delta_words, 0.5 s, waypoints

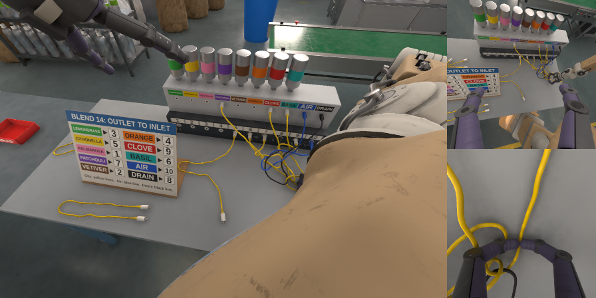R 306 702 321, -18 98 3, -20 0 -98, 0, tips 0 -11 130, 0 5 131. L -134 147 288, 33 82 48, 94 -25 -22, 126, tips 0 75 146, 0 -74 147. Base. Head -45 52. Camera 701, 0 79 61, 100 0 0

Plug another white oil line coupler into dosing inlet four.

R left 1 up 19 near 10 tipaway 0t500505498i500495497 L right 0 tipaway 0 B500500500
